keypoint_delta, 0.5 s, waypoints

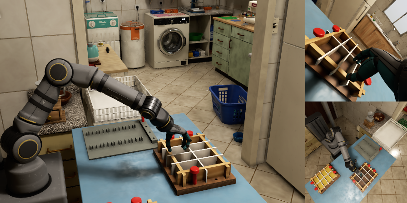R 80 631 1052, -1 100 4, 95 0 33, 43, tips 12 12 105, 20 67 105, 5 67 105. Base. Camera 752, -1 39 92, 100 2 0

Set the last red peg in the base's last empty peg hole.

R437501697493498510489498520t500500500i500499500m500500501 B500500500
